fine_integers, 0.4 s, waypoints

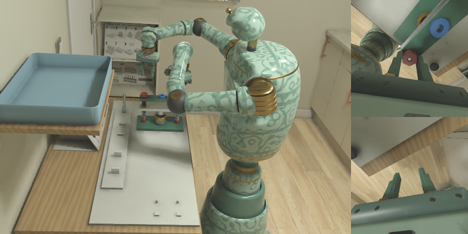R 480 -407 141, -1 -1 -100, 97 -26 0, 42. L 329 -111 177, 0 0 -100, 50 -87 0, 32. Base. Camera 474 1469 964, -7 -86 -50, -100 5 7
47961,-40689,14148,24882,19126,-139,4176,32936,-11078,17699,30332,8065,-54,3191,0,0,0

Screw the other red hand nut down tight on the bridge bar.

47997,-40667,14131,24881,19127,-152,4176,33038,-11029,17774,26872,16214,-30,4766,-3,-1,-1
